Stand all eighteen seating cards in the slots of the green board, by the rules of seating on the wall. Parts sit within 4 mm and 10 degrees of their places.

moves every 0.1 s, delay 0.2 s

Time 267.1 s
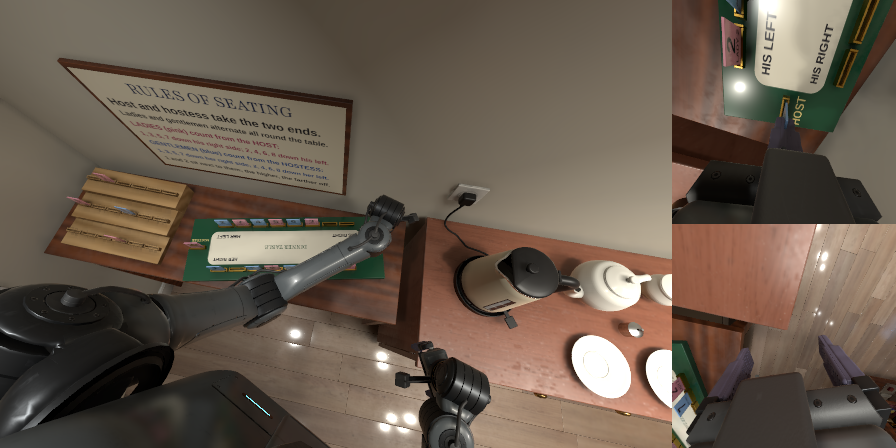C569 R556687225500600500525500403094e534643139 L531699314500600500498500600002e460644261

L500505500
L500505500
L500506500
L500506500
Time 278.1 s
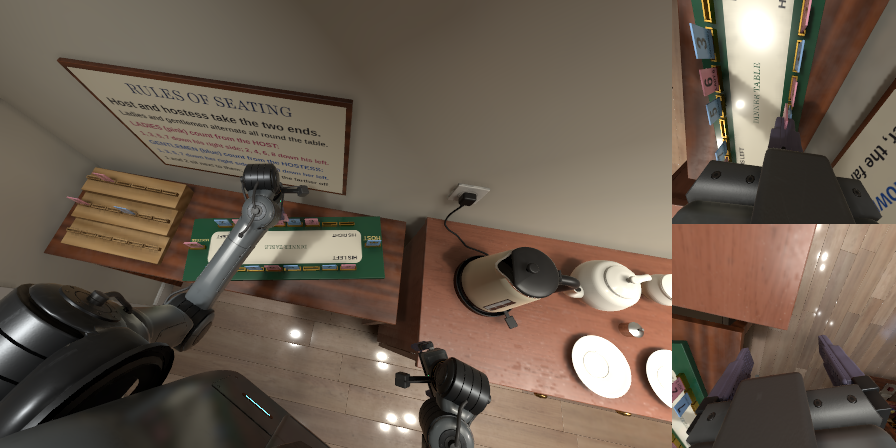C569 R556686225500600500525500403094e534643139 L462685328499600500503500600002e421649253

L555500504500498499500
L555502504
L554506504500498499500
L552511504
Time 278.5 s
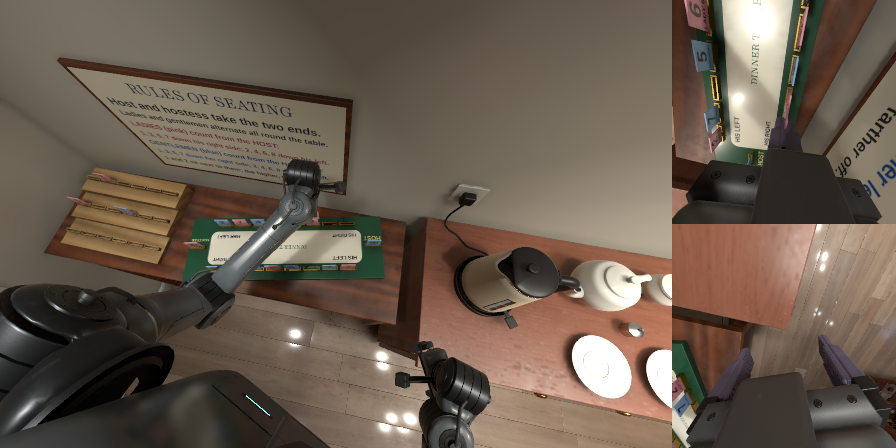C569 R556686225500600500525500403094e534643139 L486685330500600500500500600002e433648263

L546520504501499500500
L537526503501499500500
L521524501
L508519500
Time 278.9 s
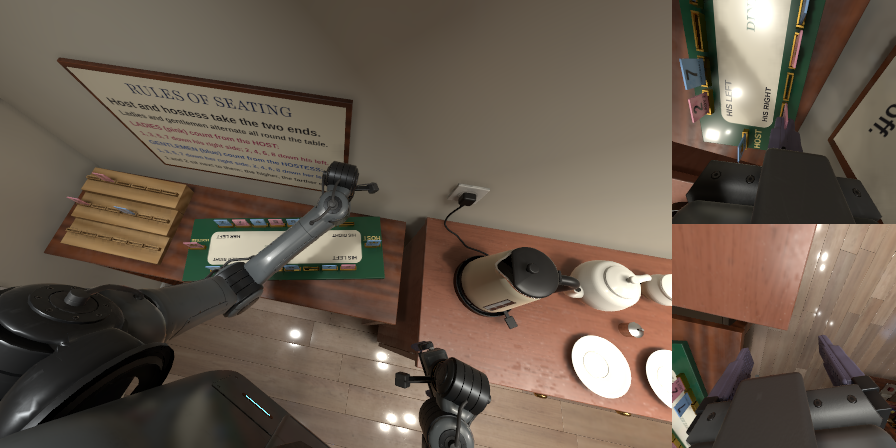C569 R556686225500600500525500403094e534643139 L507693332500600500498500600002e448645267

L500511501
L500504500
hold
hold
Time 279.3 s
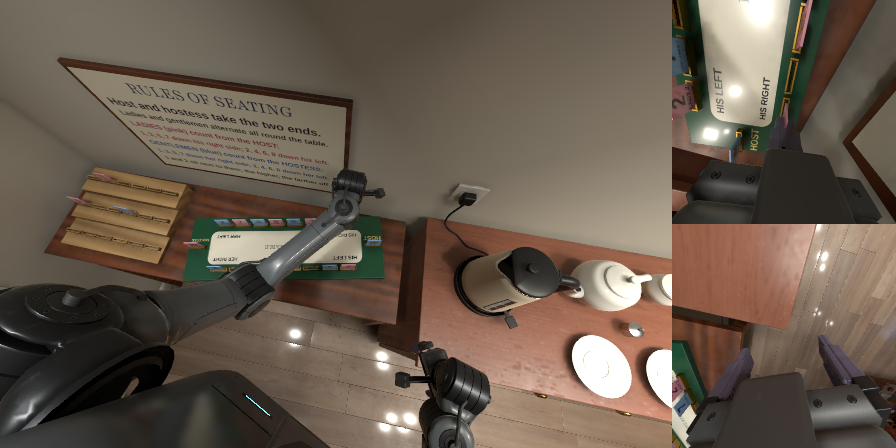C569 R556686225500600500525500403094e534643139 L509698332500600500498500600002e452645266

L499500500
L499502500
L499504501
L499505500
L500505500
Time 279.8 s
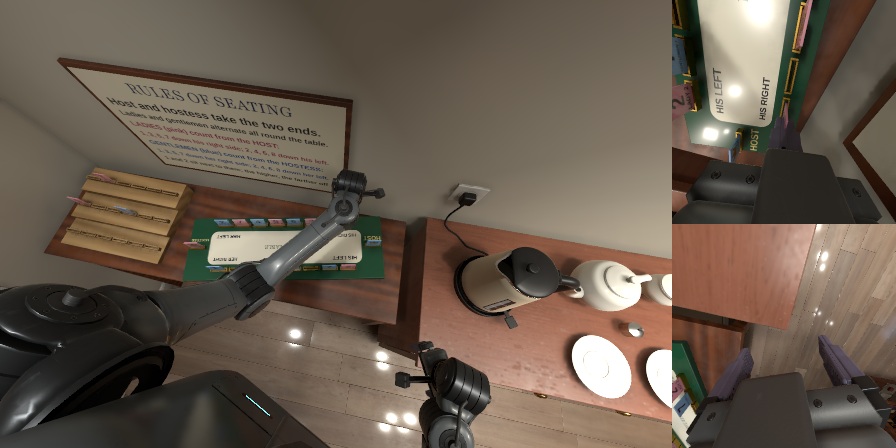C569 R556686225500600500525500403094e534643139 L509699332500600500498500600002e452645265

L500506500
L500506500
L500505500
L500505500
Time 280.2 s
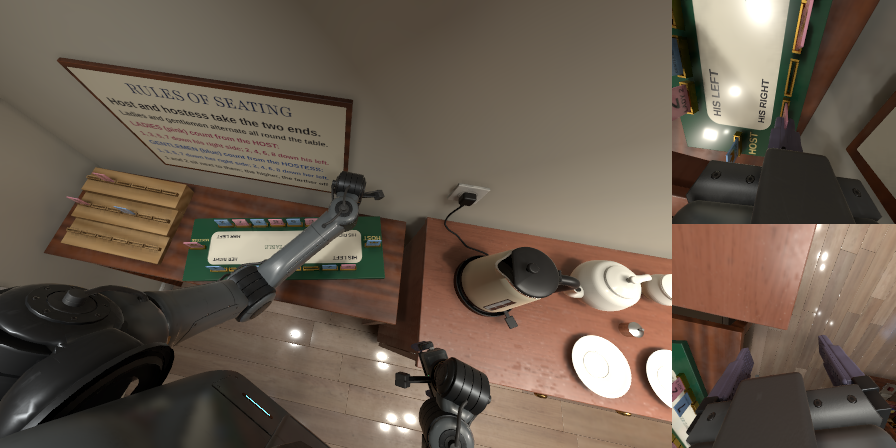C569 R556686225500600500525500403094e534643139 L508702333500600500498500600002e453645265

L500505500
L500505500
L500503500
L500502500500500500518
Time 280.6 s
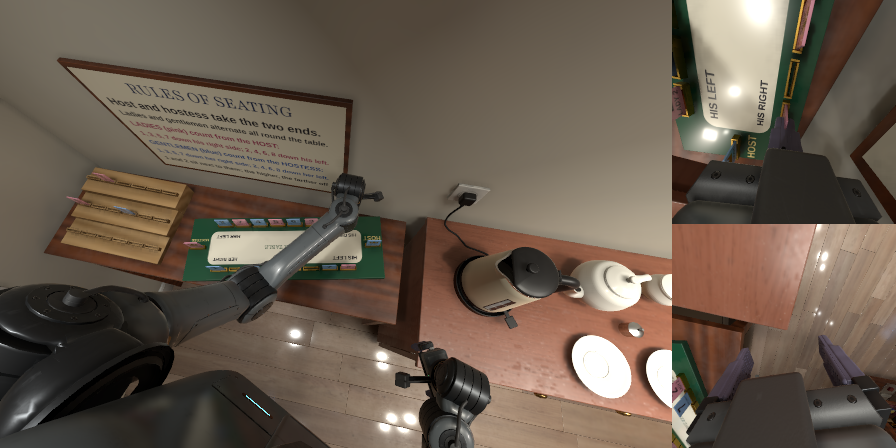C569 R556686225500600500525500403094e534643139 L509704332500600500498500600002e453645264

hold
hold
hold
hold
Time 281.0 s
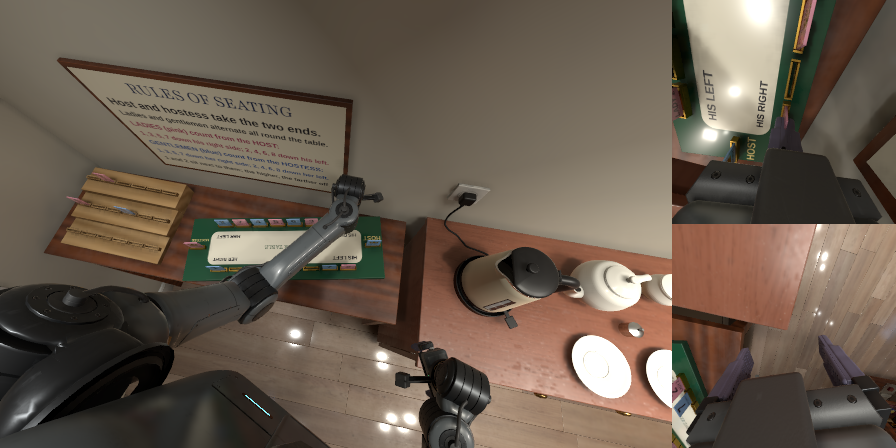C569 R556686225500600500525500403094e534643139 L509705332500600500498500600002e454645264

hold
hold
hold
hold
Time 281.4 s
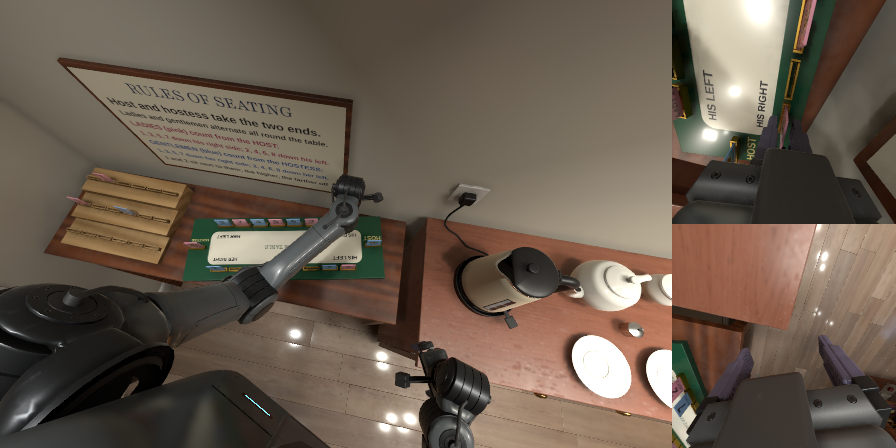C569 R556686225500600500525500403094e534643139 L509705332500600500498500600020e454645264

hold
L500491500
L499481500
L494472501
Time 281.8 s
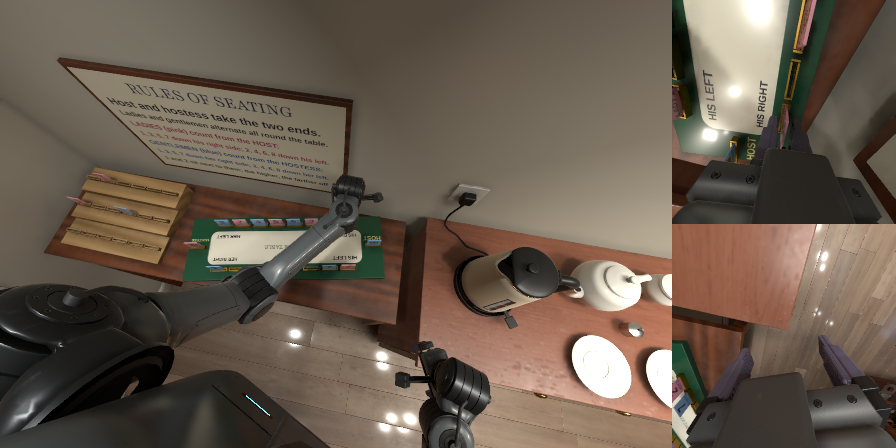C569 R556686225500600500525500403094e534643139 L508704332500600500498500600020e453645264

L486467501
L470471501
L456480501499501500500
L448488502499502500500
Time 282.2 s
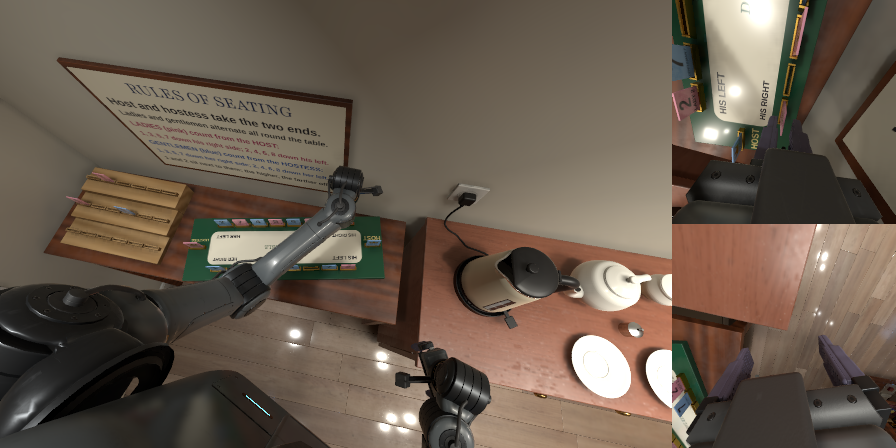C569 R556686225500600500525500403094e534643139 L504691333500600501498499600020e444646267

L446493502500502500500
L445497502500502500500
L444499502500502501500
L445500503500502501500
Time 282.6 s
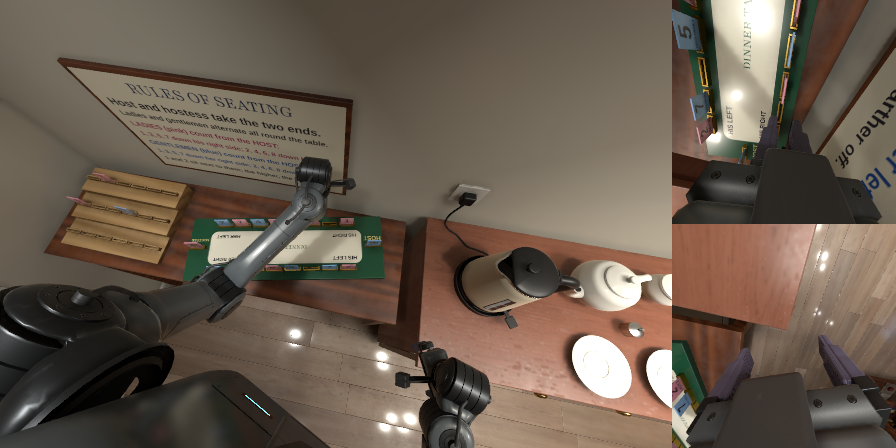C569 R556686225500600500525500403094e534643139 L481686333501600500501500600020e430648261

L445500503
L445501502500502500500
L445501502
L446501502500502501500
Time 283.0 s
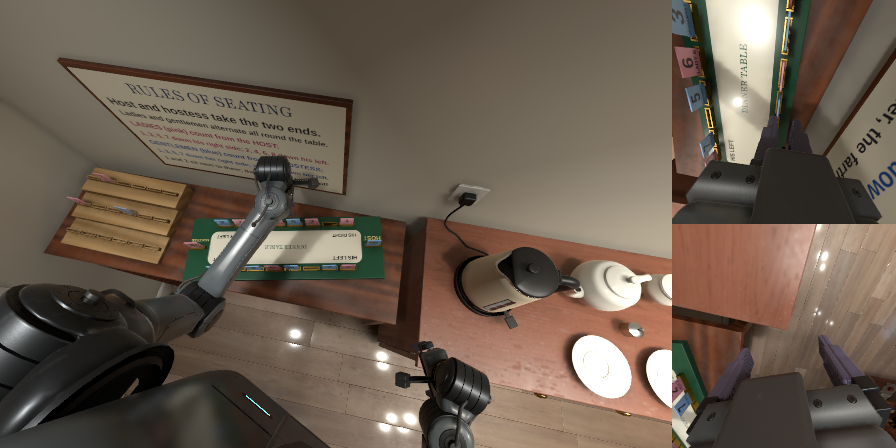C569 R556686225500600500525500403094e534643139 L457686334501600500503500600020e422649254

L445501503500502501500
L445501502500502501500
L445501502499502500500
L446501502
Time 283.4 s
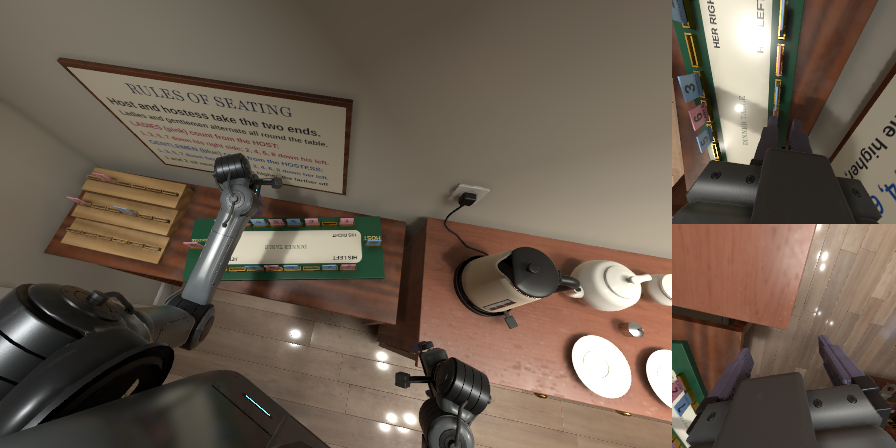C569 R556686225500600500525500403094e534643139 L432687335501600500506500600020e419649249

L446500503500502501500
L445500503
L445501502500502501500
L445500503
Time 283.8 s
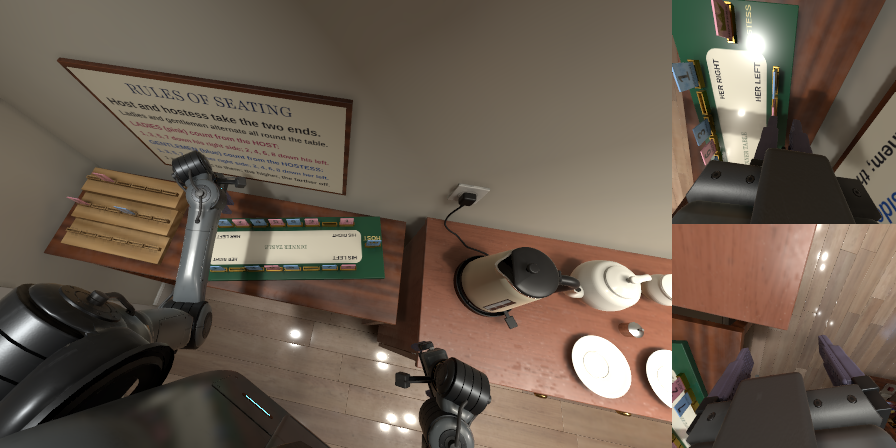C569 R556686225500600500525500403094e534643139 L408687335501600500509500600020e418649250

L445500503500502500500
L445500502500502500500
L446500502500502501500
L445501503500502501500
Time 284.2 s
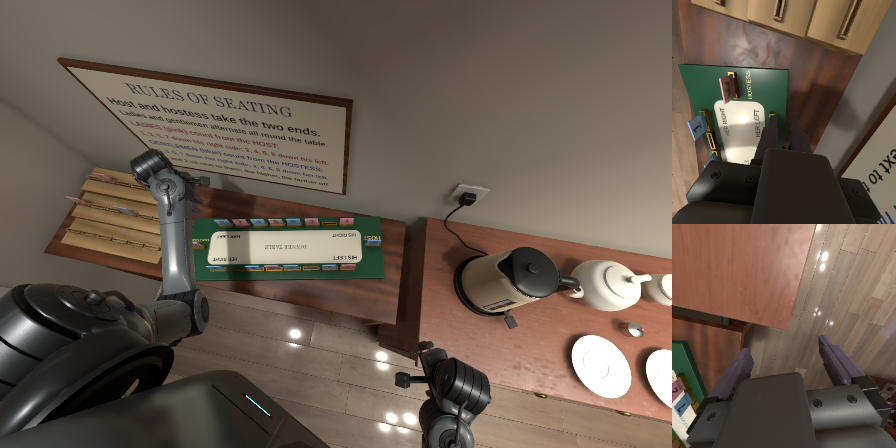C569 R556686225500600500525500403094e534643139 L384687336501600500512500599020e416648256

L445500503
L445500502501502501500
L445500502501502501500
L445500502500502500500
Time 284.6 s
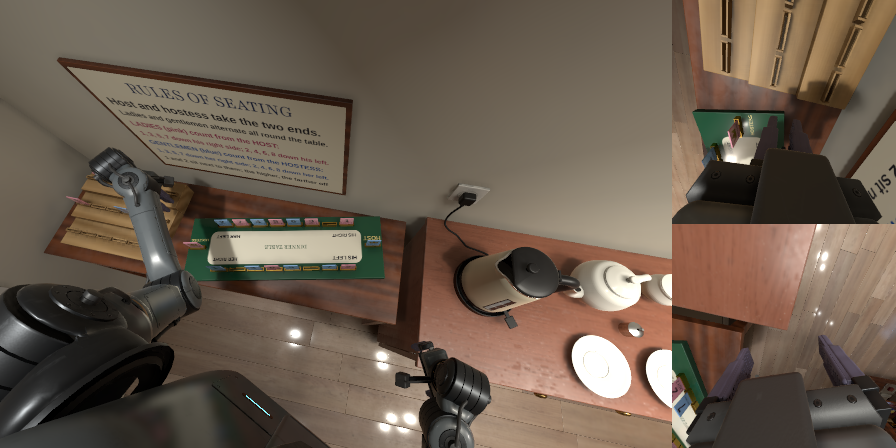C569 R556686225500600500525500403094e534643139 L359687337501600500515500599020e409644266

L445500503
L448500503500501501500
L453500502500502501500
L465500501
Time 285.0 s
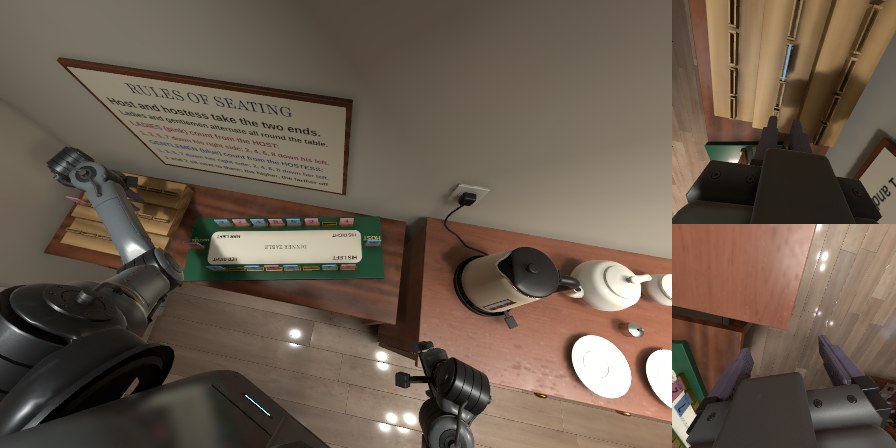C569 R556686225500600500525500403094e534643139 L335688337501600500517500598020e397635276

L477499501
L489500501
hold
hold
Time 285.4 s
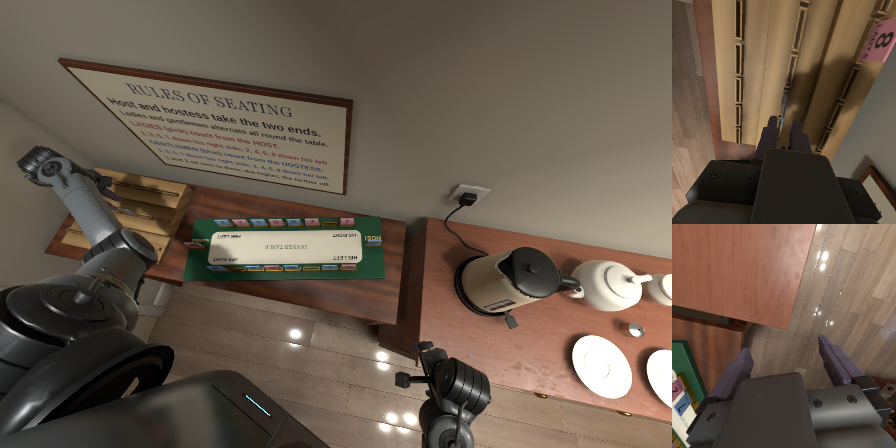C569 R556686225500600500525500403094e534643139 L322688338501600500519500598020e390628280

hold
hold
hold
L500510500
L500520500
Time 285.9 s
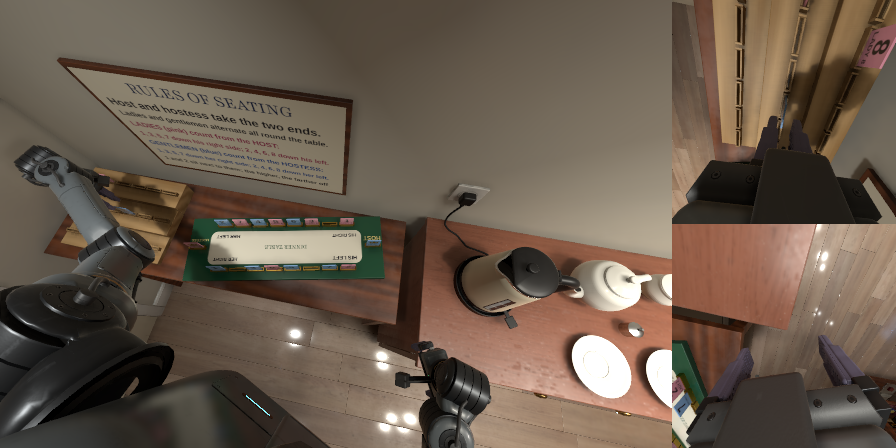C569 R556686225500600500525500403094e534643139 L321688338500600500519500598020e390628280

L501524500
L500522500
L500516500
L500510500
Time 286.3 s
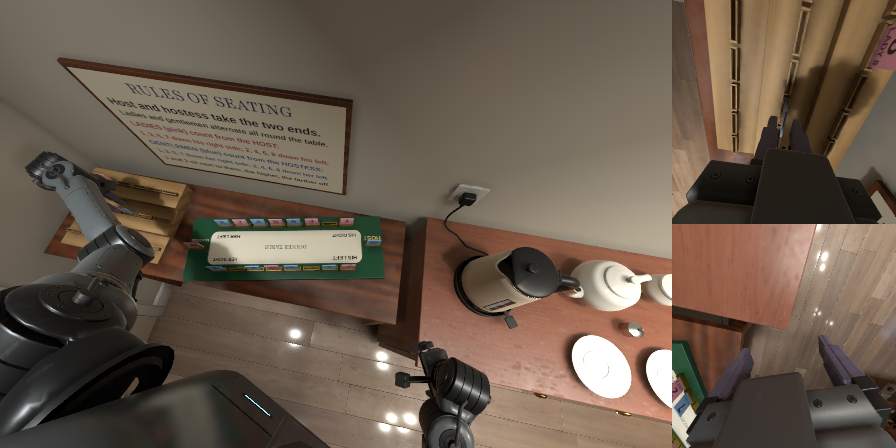C569 R556686225500600500525500403094e534643139 L321696338500600500519500598020e390627282

L500505500
hold
hold
L500500500500501500480
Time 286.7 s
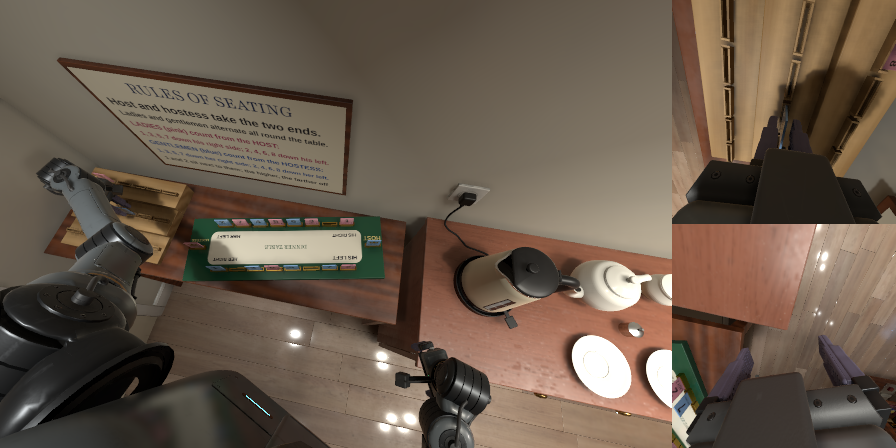C569 R556686225500600500525500403094e534643139 L321700338500600500519500598020e390627282

hold
L500500500500500500500
hold
hold
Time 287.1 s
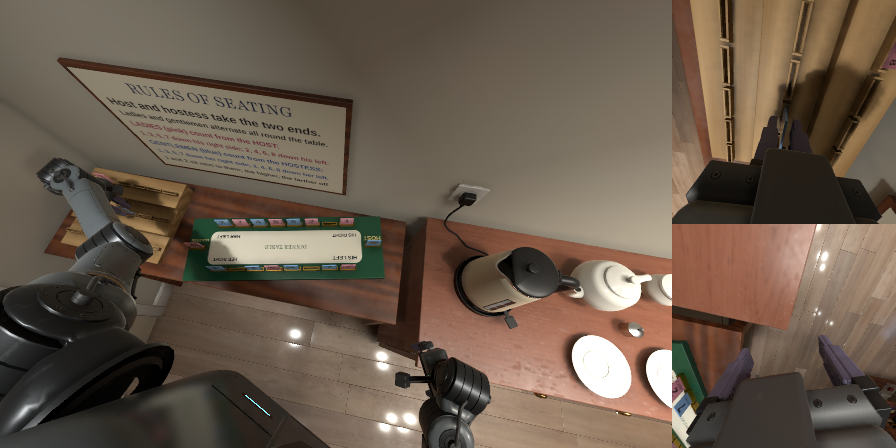C569 R556686225500600500525500403094e534643139 L321700338500600500520500598007e390627282

hold
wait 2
L500491500
L501481500
L505472499
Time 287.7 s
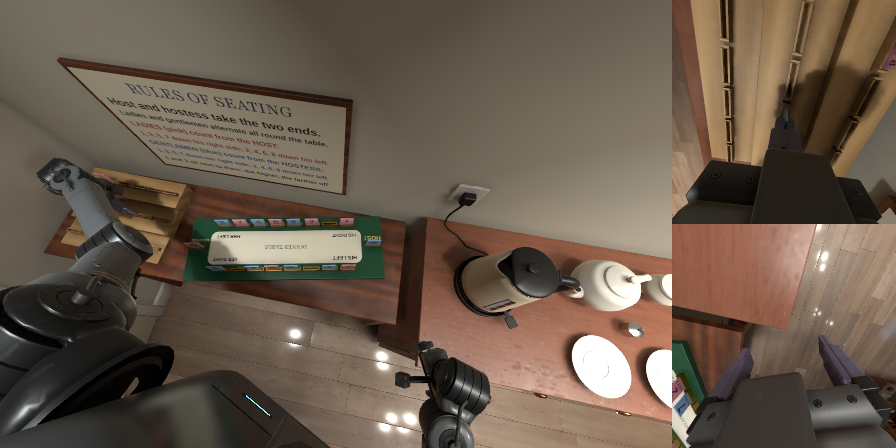C569 R556686225500600500525500403094e534643139 L321699338500600500519500598002e390627282

L511468499
L527474499500499500500
L542484498500498500500
L553493497499498499500
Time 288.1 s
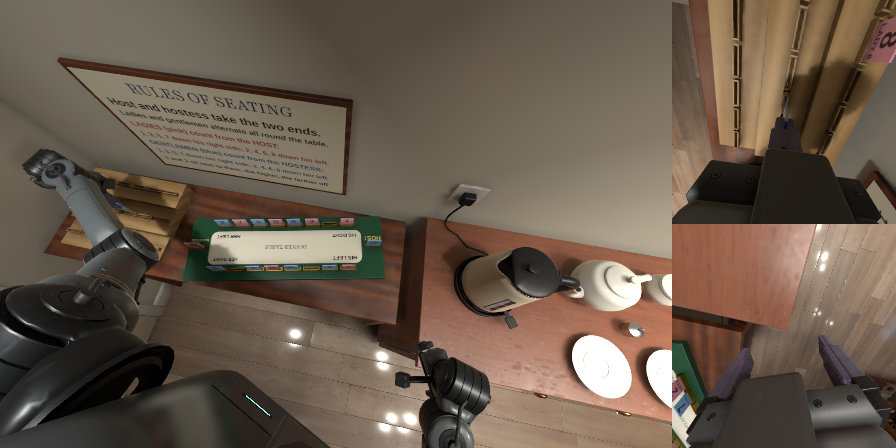C569 R556686225500600500525500403094e534643139 L325687338500600500519500598002e394632277

L555496497499498499500
L555497498500498499500
L555498498500498499500
L556499497500498500500
